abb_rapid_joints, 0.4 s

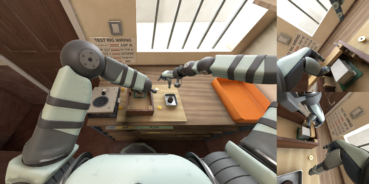R joints 136 38 30 108 17 -11 -64, 524 -170 168, 1 0 -100, 70 71 1, 52, tips 12 -5 105, 12 84 105, 5 36 62, -8 34 55. L joints 126 -12 46 101 54 19 21, 535 -10 126, 20 7 -98, -98 -1 -20, 7, tips 13 -25 104, 13 -52 105, 6 -38 53, -8 -36 47. Torso joints 754. Base. Head 0 55. Camera 127 -2 636, 57 0 -82, 0 -100 0
T_ROB_R: MoveAbsJ [136.3,38.3,30.4,108.3,17.4,-11.3,-64.2], vmax, fine, tool0;
T_ROB_R: g_MoveTo 52.4;
T_ROB_R: Set_thumb [12.3,-4.9,104.8];
T_ROB_R: Set_index [12.2,83.8,105.5];
T_ROB_R: Set_middle [5.3,36.4,61.9];
T_ROB_R: Set_ring [-8.4,33.9,55.3];
T_ROB_L: MoveAbsJ [125.9,-12.1,45.5,101.4,54.2,18.8,21.0], vmax, fine, tool0;
T_ROB_L: g_MoveTo 7.2;
T_ROB_L: Set_thumb [12.6,-25.1,104.0];
T_ROB_L: Set_index [12.8,-52.3,104.8];
T_ROB_L: Set_middle [5.6,-37.6,52.8];
T_ROB_L: Set_ring [-8.3,-35.8,46.8];
Set_torso [754.1];
Set_base [0.0,0.0,0.0];
Set_head [0.1,55.0];

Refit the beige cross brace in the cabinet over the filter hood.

T_ROB_R: MoveAbsJ [136.2,38.2,30.5,108.2,17.4,-11.3,-64.2], vmax, fine, tool0;
T_ROB_R: g_MoveTo 52.2;
T_ROB_R: Set_thumb [12.4,-4.2,104.8];
T_ROB_R: Set_index [12.2,83.7,105.7];
T_ROB_R: Set_middle [5.3,36.4,61.5];
T_ROB_R: Set_ring [-8.4,33.9,55.4];
T_ROB_L: MoveAbsJ [125.9,-12.6,45.0,102.0,53.4,20.9,20.1], vmax, fine, tool0;
T_ROB_L: g_MoveTo 0.0;
T_ROB_L: Set_thumb [13.9,-40.6,98.7];
T_ROB_L: Set_index [15.0,-36.9,99.1];
T_ROB_L: Set_middle [5.6,-37.6,52.7];
T_ROB_L: Set_ring [-8.3,-35.3,47.1];
Set_base [0.1,0.0,0.0];
